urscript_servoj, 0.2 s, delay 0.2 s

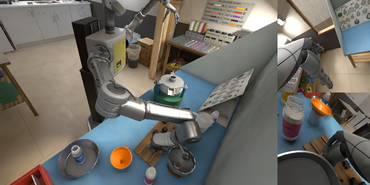R joints 74 72 -88 87 113 -103 -155, 537 -495 805, 0 0 -100, -100 -3 0, 5, tips 17 36 122, 19 66 123, 7 48 68, -11 47 60. L joints -28 93 76 115 102 -98 25, 386 554 1197, 0 0 -100, -100 0 0, 104, tips 9 10 133, 25 -112 135, 7 -113 135, -11 -113 131. Torso joints 611. Base. Camera 502 -834 1464, -19 74 -65, 95 30 7
servoj([1.2974, 1.2585, -1.5439, 1.5101, 1.9681, -1.7940, -2.6999]) # right
rq_move(243) # right
set_thumb([0.017, 0.036, 0.122]) # right
set_index([0.019, 0.066, 0.123]) # right
set_middle([0.007, 0.048, 0.068]) # right
set_ring([-0.011, 0.047, 0.060]) # right
servoj([-0.4822, 1.6255, 1.3303, 2.0096, 1.7877, -1.7116, 0.4281]) # left
rq_move(0) # left
set_thumb([0.009, 0.010, 0.133]) # left
set_index([0.025, -0.112, 0.135]) # left
set_middle([0.007, -0.113, 0.135]) # left
set_ring([-0.011, -0.113, 0.131]) # left
set_torso([0.611])
set_base([0.000, 0.000, 0.0000])

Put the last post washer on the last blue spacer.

servoj([1.3209, 1.2782, -1.5294, 1.5243, 1.9825, -1.8273, -2.6909]) # right
rq_move(255) # right
set_thumb([0.018, 0.041, 0.120]) # right
set_index([0.020, 0.061, 0.122]) # right
